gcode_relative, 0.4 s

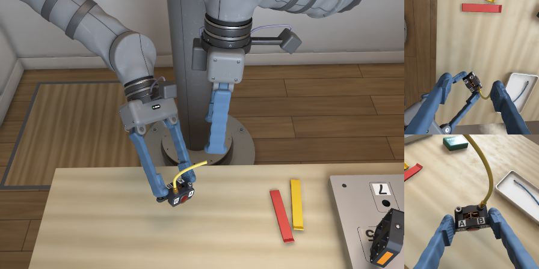R 688 27 90, 70 36 -61, 66 -65 38, 53. L 660 102 215, 20 -7 -98, 98 5 20, 63. Camera 1055 113 698, -62 -5 -78, -6 100 -2

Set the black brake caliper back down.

T1 G91 G1 X36.9 Y-19.9 Z-31.2 A7.1 B10.5 C0.6 S43.3
T2 G91 G1 X-5.6 Y23.6 Z8.8 A-0.1 B0.0 C0.0 S123.7
